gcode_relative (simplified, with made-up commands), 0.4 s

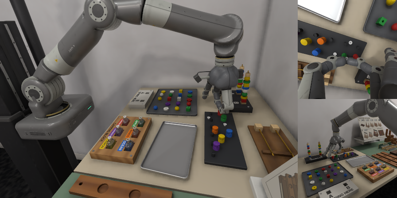R 752 57 60, 1 3 -100, -13 99 3, 0, tips 0 -15 158, 30 110 168, 0 9 160, -30 112 168. Base. Camera 606 -521 391, -20 88 -43, 98 17 -11

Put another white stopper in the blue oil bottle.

G91 G1 X-84.3 Y-49.0 Z9.4 A0.0 B0.3 C-11.6 S0.0
M100 (index) 0.0 -5.3 2.9
